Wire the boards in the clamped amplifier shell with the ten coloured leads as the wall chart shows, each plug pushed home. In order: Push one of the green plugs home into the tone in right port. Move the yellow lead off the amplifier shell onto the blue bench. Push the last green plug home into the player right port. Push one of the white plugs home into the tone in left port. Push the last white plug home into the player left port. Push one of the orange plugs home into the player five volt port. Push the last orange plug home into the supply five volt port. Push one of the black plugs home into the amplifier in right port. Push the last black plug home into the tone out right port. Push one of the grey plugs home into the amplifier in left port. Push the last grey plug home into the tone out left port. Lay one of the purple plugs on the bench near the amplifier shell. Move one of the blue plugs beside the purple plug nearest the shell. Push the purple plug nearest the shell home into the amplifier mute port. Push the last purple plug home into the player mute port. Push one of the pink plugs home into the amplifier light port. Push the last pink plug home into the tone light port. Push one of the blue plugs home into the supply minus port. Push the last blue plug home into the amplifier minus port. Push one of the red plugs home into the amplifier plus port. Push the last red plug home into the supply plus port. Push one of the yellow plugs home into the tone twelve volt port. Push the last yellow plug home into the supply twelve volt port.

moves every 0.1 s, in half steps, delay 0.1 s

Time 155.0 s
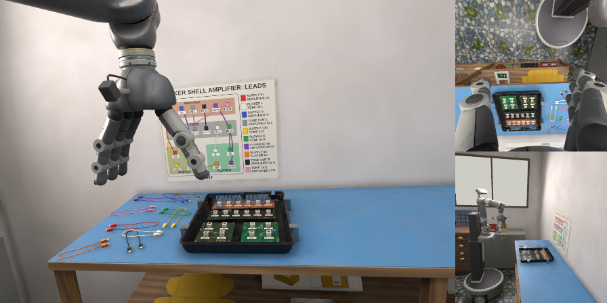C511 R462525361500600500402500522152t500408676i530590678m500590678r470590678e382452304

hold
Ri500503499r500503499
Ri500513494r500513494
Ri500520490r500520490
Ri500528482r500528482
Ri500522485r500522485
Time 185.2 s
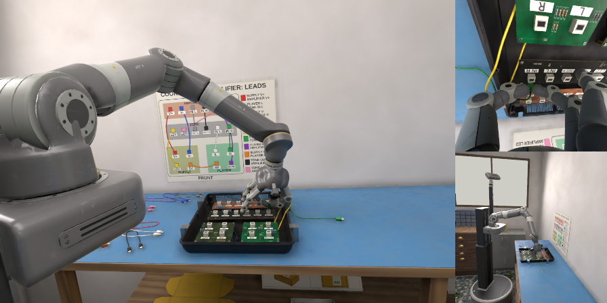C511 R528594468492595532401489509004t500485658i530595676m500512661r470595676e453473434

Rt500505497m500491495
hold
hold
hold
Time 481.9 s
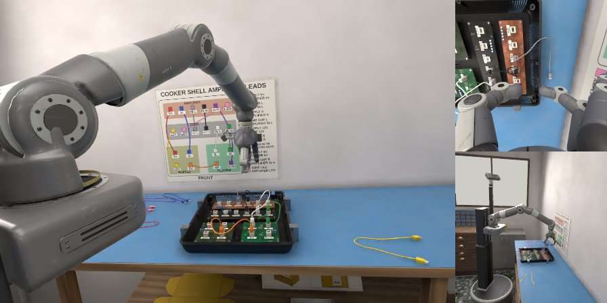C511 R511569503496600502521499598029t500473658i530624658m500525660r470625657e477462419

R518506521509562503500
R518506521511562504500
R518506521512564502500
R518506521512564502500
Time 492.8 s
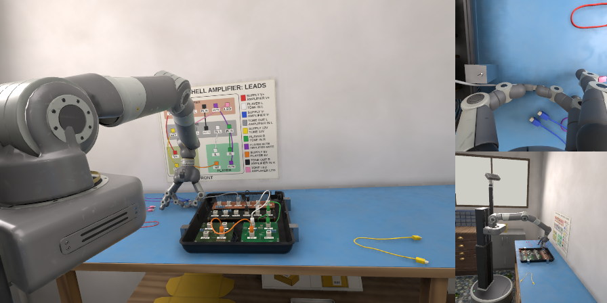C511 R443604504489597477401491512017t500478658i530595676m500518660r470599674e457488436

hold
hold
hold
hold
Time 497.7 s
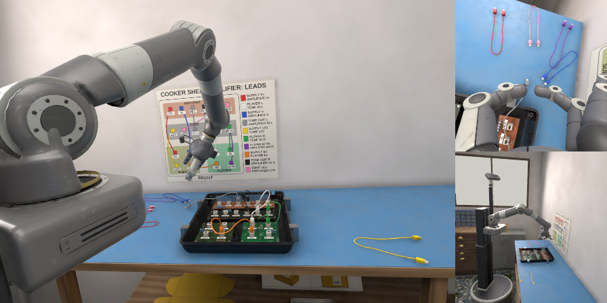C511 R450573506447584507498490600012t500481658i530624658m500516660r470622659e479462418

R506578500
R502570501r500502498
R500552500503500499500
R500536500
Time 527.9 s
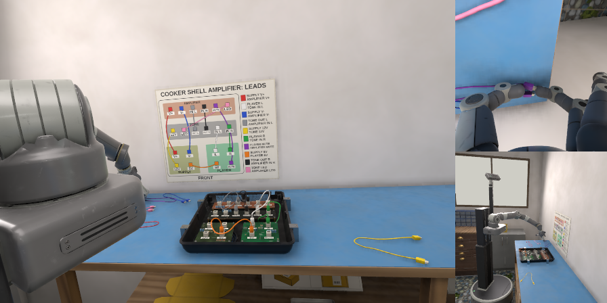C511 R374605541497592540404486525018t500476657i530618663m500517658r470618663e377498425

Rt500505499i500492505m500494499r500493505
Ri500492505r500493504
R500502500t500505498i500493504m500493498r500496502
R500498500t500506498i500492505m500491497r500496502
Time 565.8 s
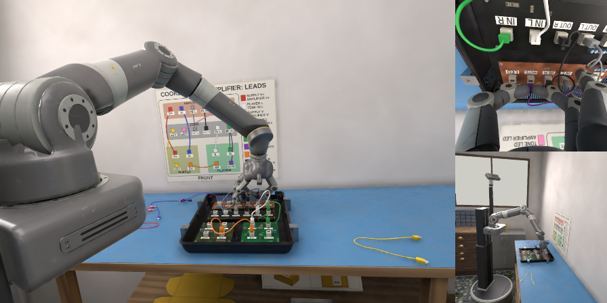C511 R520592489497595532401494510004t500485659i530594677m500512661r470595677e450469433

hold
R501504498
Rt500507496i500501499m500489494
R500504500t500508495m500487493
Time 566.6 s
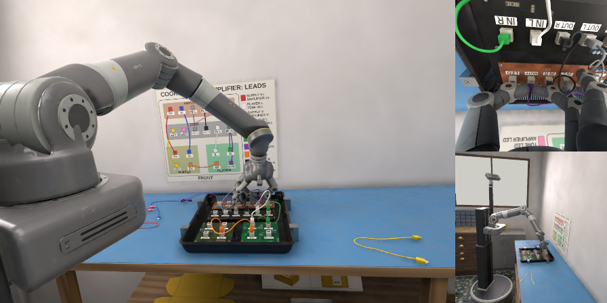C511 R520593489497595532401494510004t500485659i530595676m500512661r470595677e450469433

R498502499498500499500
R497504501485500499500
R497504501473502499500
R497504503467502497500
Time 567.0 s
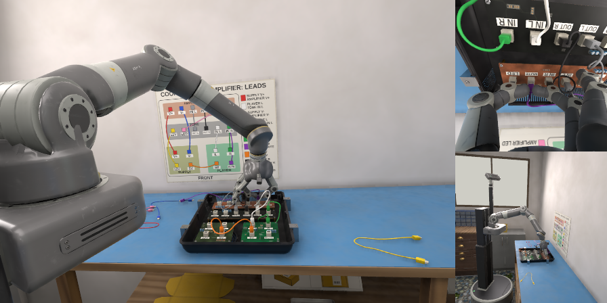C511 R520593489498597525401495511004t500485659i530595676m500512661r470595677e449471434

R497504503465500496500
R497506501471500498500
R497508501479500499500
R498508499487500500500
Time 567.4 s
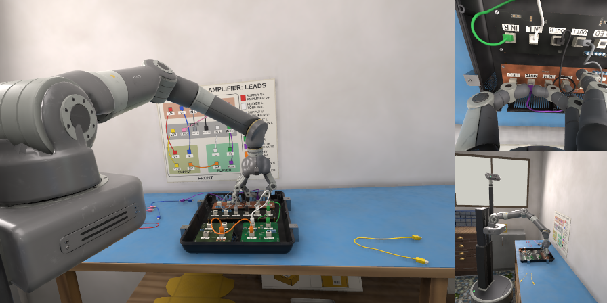C511 R520593489500600504401499512004t500485659i530595676m500512661r470595677e447479436

hold
hold
R498510495t500514491m500479487r500501499
R498514495t500517488m500474482
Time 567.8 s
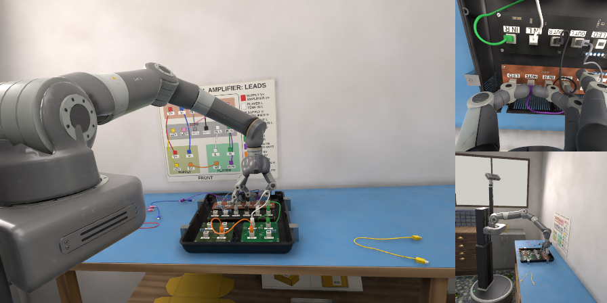C511 R520593489500600500401500512004t500485659i530595676m500512660r470595677e448482437

R497516497t500518488m500473481
R497518497
R497520497r500499500
R497522497
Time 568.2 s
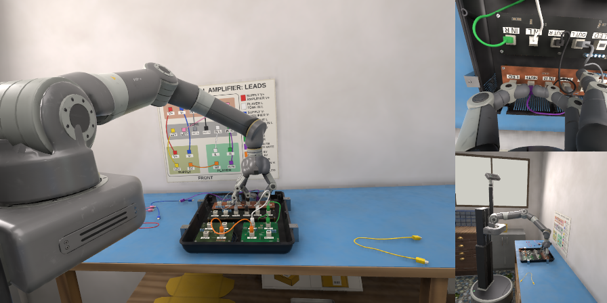C511 R520594489500600501401500512004t500485659i530595676m500512660r470595676e448482437

R498516499
hold
hold
R498506499
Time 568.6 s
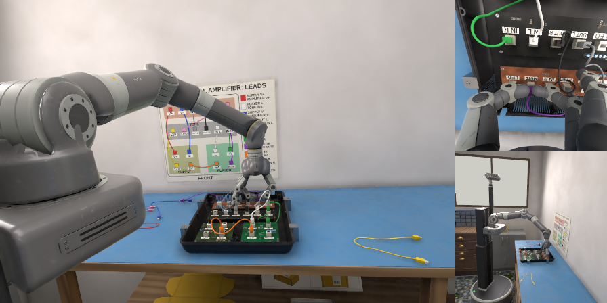C511 R520594489500600501401500512004t500485659i530595676m500512660r470594676e448482437

R500498500500500500500r500501500
R500496500t500513491i500508497m500480486r500508497
Rt500503496i500520489m500493495r500520489
Rt500497499i500522487m500503499r500523487
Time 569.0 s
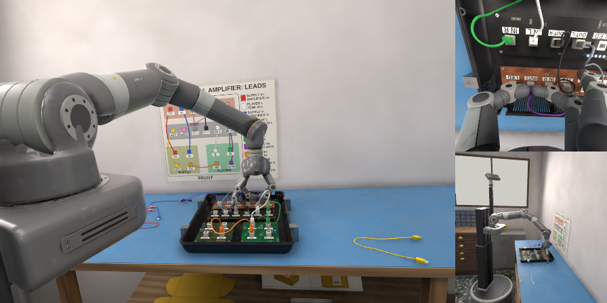C511 R520594489499600501401499512004t500485659i530599674m500512661r470599674e448482437

Rt500496499i500518488m500505499r500519487
Rt500496500i500514489m500506500r500514489
Rt500497500i500508493m500506500
Rt500499500
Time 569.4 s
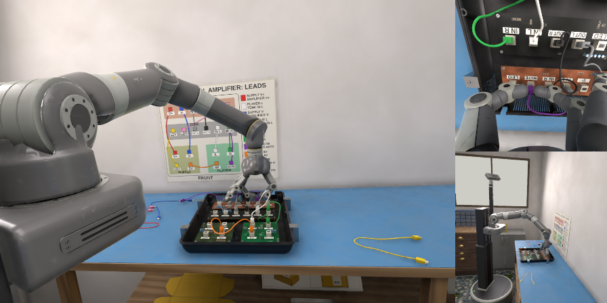C511 R520594489500600501401500512011t500482658i530622659m500516660r470622659e448481437

Rm500503501
R501496503499500502500i500504497
R500490506501500504500m500501501
R502492507501500504500i500503497m500499500
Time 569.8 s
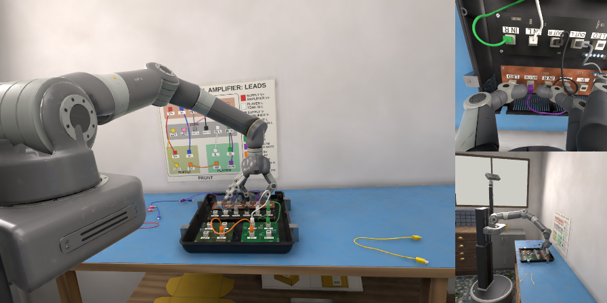C511 R520593489499600500401499512015t500481658i530623658m500519660r470624657e448481437

R502494505i500501499m500498500
R501498504499500502500
hold
Rm500499500
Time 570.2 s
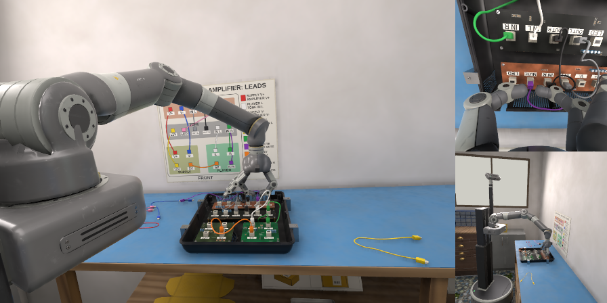C511 R520592491497600500401497512013t500481658i530625656m500518660r470624657e450482436

Rt500504500m500496500
Rm500495500
Rt500505500m500495500
Rt500504500m500495500
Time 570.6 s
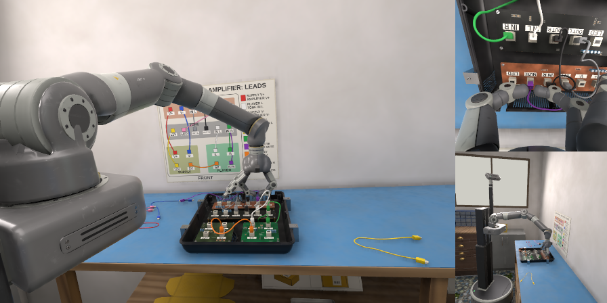C511 R520592490497600500401497512007t500484658i530625657m500514660r470624657e451482436

Rt500504500m500495500
Rt500504500m500495500
Rt500504500m500494500
R500504500t500504500
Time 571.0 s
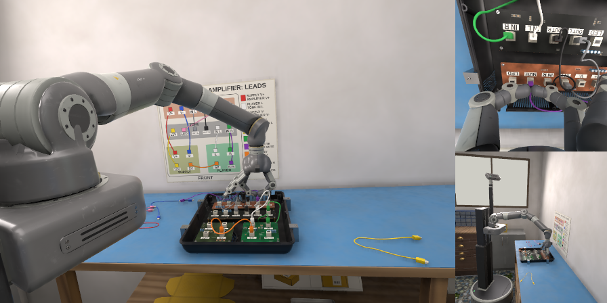C511 R520592490497600500401497512000t500488658i530625657m500510661r470624657e451482436

R500508500t500505500m500494499
R500510500t500503498i500499501m500494496
R500512500t500508494i500494505m500484490r500495505
R498514499t500514490i500493506m500475482r500493506
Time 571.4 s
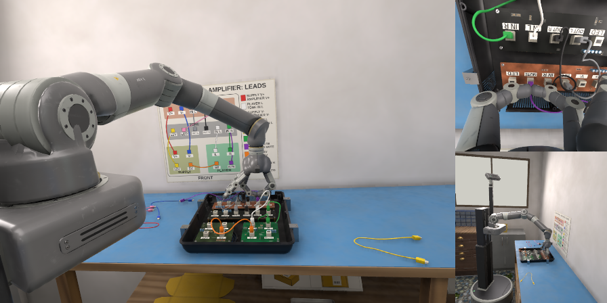C511 R520593491497600500401497512000t500489658i530625657m500508661r470624657e451482436

R499514497t500516489i500493506m500473480r500493506
R501516498i500492506m500473481r500492506
R500516500i500492506r500492506
R500516500i500492506r500492506
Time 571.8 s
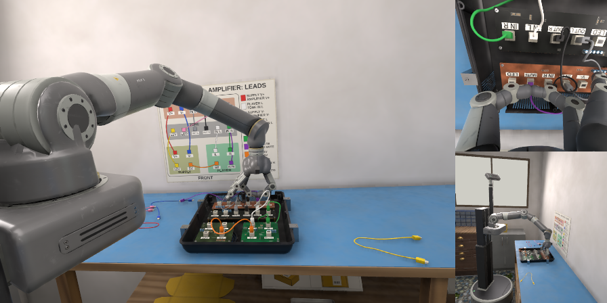C511 R520593491497600501401497512000t500490657i530615665m500507659r470616664e451483436

Ri500492505r500492505
Ri500492505r500492505
Ri500492505r500492505
Ri500492504r500492504
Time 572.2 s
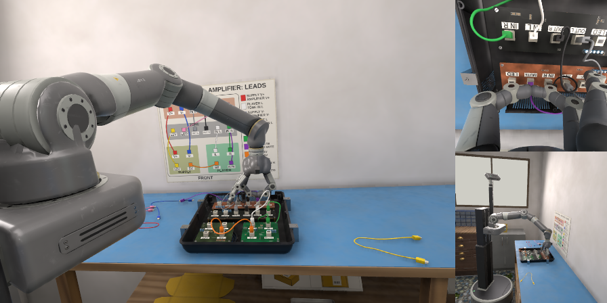C511 R520594491497600501401497512000t500490657i530606671m500508659r470606671e451483436

hold
R501514498i500497501m500474482r500497501
R500506500t500510494i500506497m500481488r500506497
R500498500500500500500t500499498i500518489m500497496r500516490
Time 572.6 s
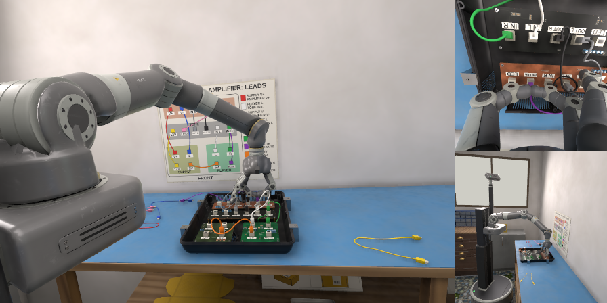C511 R520593491497600501401497512000t500490657i530599674m500508659r470599674e451483436

R500498500t500492501i500520487m500508500r500516490
Rt500496501i500516489m500506501r500516489
R500498500t500487501i500511491m500514501r500513490
R501490498499500497500t500490501
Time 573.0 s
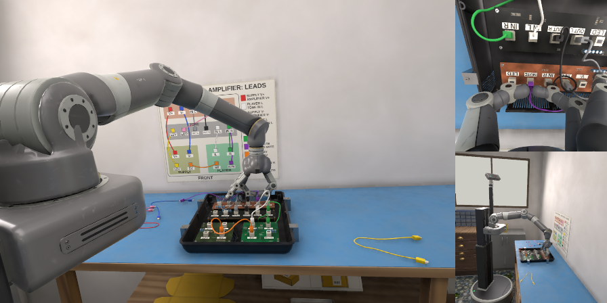C511 R520593491497600501401497512005t500485657i530620661m500513660r470618662e451482436

R502480494500500489500t500493500m500507500
R503470491497500478500i500502498m500502500
R504460489496500465500
R504452489493500453500
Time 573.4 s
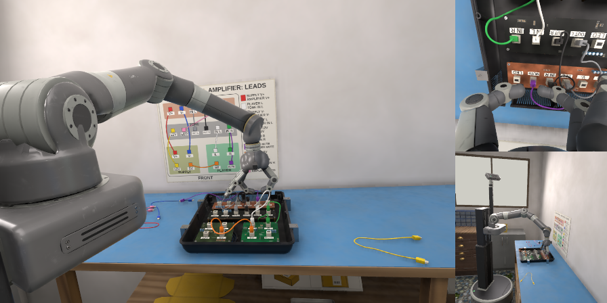C511 R521588489509600499401509512021t500477657i530624657m500522660r470624657e444479437

R504446489492500444500
R503442491491500440500
R498438495493504447500
R490438503495508460500
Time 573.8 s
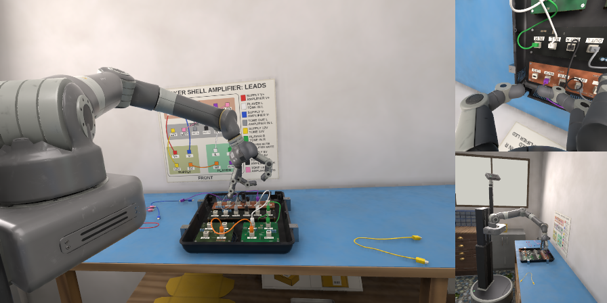C511 R522575487547588495412547511022t500477658i530625657m500521660r470624657e417481437

R481450510497516480500
R469466517501526498500
R456484523506538513500
R444498527508548524500
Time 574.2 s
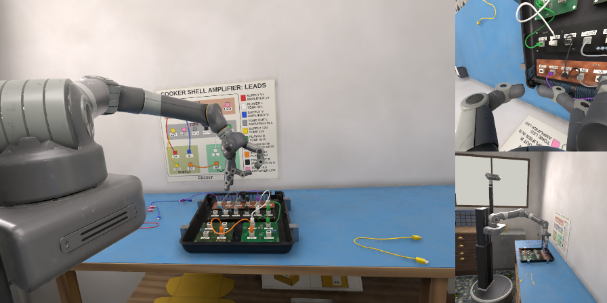C511 R518566489555582488420557521022t500477658i530625657m500521660r470624657e406485436

R436508531510554531500
R431510533513556534500
R429508534515558535500
R429504534515558535500
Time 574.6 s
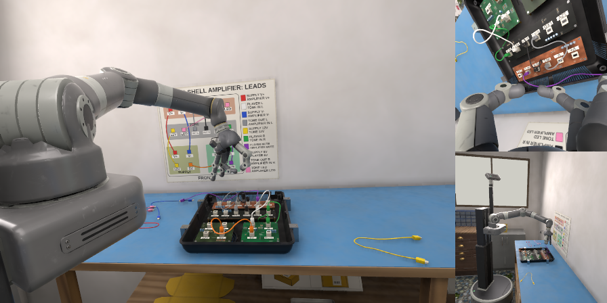C511 R501567496527594479428534560022t500477658i530625657m500521660r470624657e418481438

R427506532515558537500
R427506532515560537500
R427506532515560537500
R427506532516560538500
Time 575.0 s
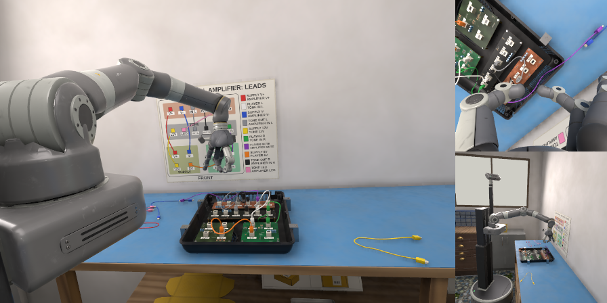C511 R485569503493599485457510590022t500477658i530625657m500521660r470624657e430477437

R425508531516562538500
R424508530516562538500
R426508529516562538500
R424508529517560536500
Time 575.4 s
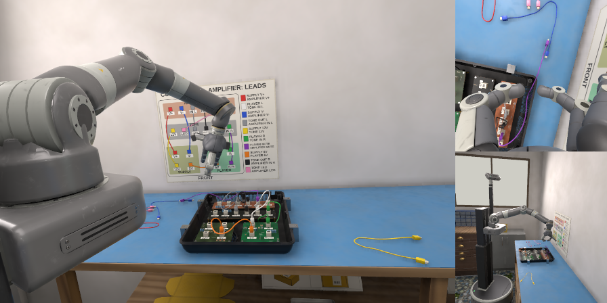C511 R467570511465593507502493600022t500477658i530625657m500521660r470624657e433470436

R424510529517558536500
R427516525516554533500
R440530521512546525500
R451544519510534519500e480508503
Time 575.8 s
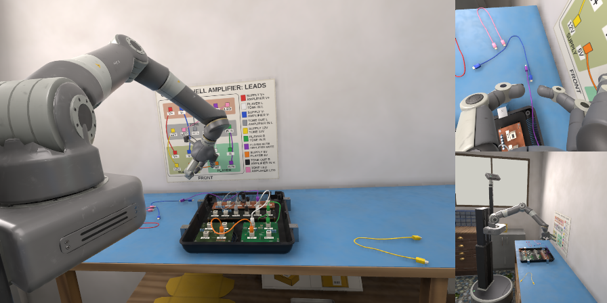C511 R451573517453581535546488588022t500477658i530625657m500521660r470624657e429463433

R463558515508522513500e488528511
R478570509506512508500e497540514
R488572504503506503500
R493564502
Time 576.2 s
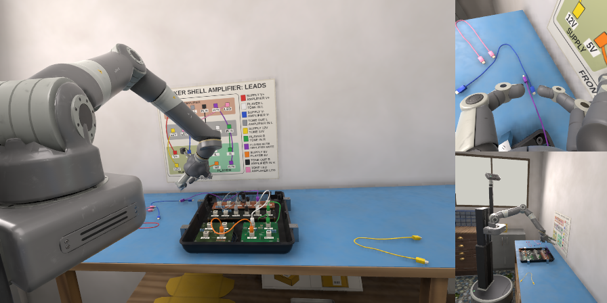C511 R444587520452575546559489580022t500477658i530625657m500521660r470624657e426468435

R494548500
R497532501
R500518500
R500510500
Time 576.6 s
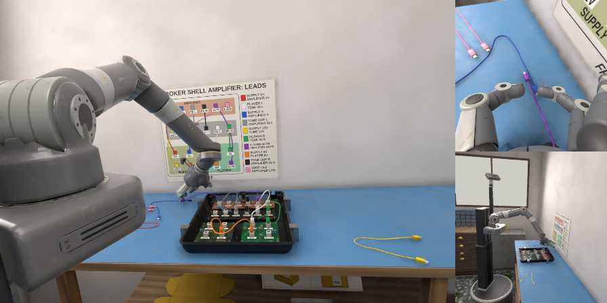C511 R443596521452575546559488580022t500477658i530625657m500521660r470624657e427476437

hold
hold
hold
R497496501500498494500t500501500m500499500
R495492502498494487500t500505498i500497503m500493497r500497502
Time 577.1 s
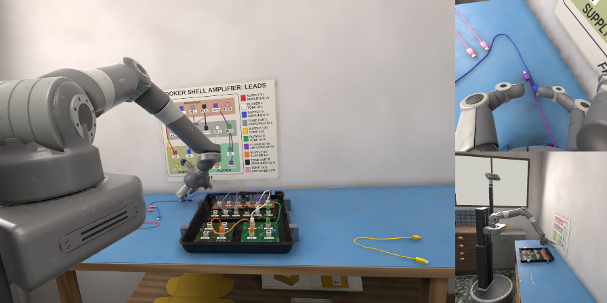C511 R443597521452575547559488580022t500477658i530625657m500521660r470624657e428476437

R490484505498490476500t500504500i500500501m500497500r500500499
R489482507499488466500t500504499i500498501m500494498r500499501e424486488
R487482508501486462500t500509496i500496504m500487493r500496503e414492485
R487484508502484463500t500500501i500500499m500498500r500501500e421498485
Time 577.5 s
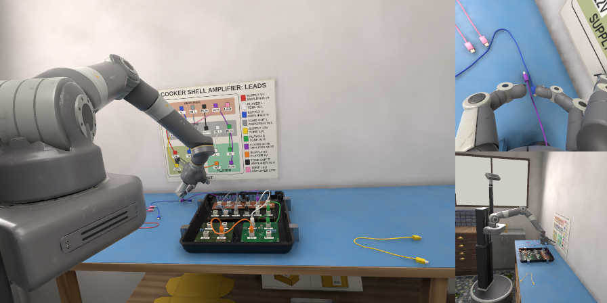C511 R442594522463582543551479584014t500480657i530624658m500517659r470623658e417474436

R491490507502486471500t500505498i500501499m500492497r500496503
R494498504503492480500t500497503i500505496m500507505r500504497
R497504501501496490500r500502498
R498504499t500497502
